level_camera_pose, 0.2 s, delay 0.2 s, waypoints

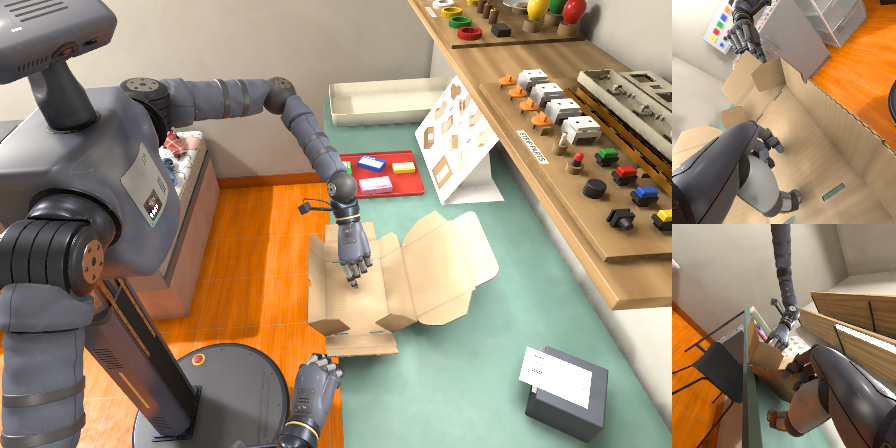R -49 758 386, 37 72 58, -1 -62 78, 28, tips 15 17 124, 16 77 125, 6 44 74, -10 40 66, -21 39 59. L 12 797 680, 20 98 0, 0 0 100, 37, tips 13 -11 124, 13 -83 125, 6 -44 73, -10 -41 65, -22 -39 59. Base. Camera 1664, -3 68 74, 100 4 0
R488689346537572558499438578028t500500500i500500500m500500500r500500500l500500500 L503699420520598500500500600037t500500500i500500500m500500500r500500500l500500500 B500500500

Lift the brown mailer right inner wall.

R489685353532569565500432573025t500503500i499495500l501500500 L502703421519598500500500600035t502498501i502501500m500500499
